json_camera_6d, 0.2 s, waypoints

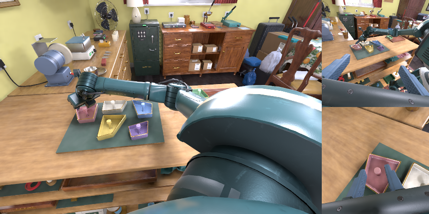R -349 -14 638, -52 31 80, 62 -51 60, 42. L -434 170 -5, 42 -34 84, 87 40 -28, 110. Base. Head -52 40. Camera 491, 0 -77 -64
{"right": {"position": [-0.349, -0.014, 0.638], "rotation": [-0.589, -0.804, -0.078, 0.616, -0.510, 0.601], "gripper": 0.042}, "left": {"position": [-0.434, 0.170, -0.005], "rotation": [0.242, -0.853, -0.462, 0.875, 0.398, -0.276], "gripper": 0.110}, "base": [0.000, 0.000, 0.000], "head": [-0.915, 0.697]}

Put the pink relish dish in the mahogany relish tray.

{"right": {"position": [-0.357, -0.002, 0.658], "rotation": [-0.588, -0.805, -0.078, 0.616, -0.509, 0.601], "gripper": 0.042}, "left": {"position": [-0.434, 0.170, -0.005], "rotation": [0.242, -0.853, -0.462, 0.875, 0.398, -0.277], "gripper": 0.110}, "base": [0.000, 0.000, 0.000], "head": [-0.912, 0.696]}
